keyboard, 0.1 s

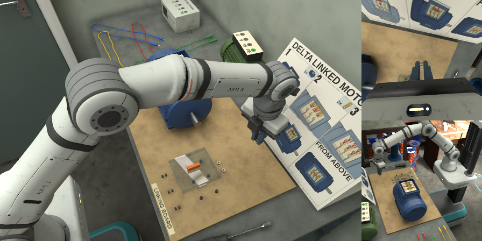R 191 628 423, 1 100 1, 63 0 -78, 9. Base. Camera 754, -4 78 62, 100 5 0

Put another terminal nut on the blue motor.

> a12 r10 w10 q10 x9
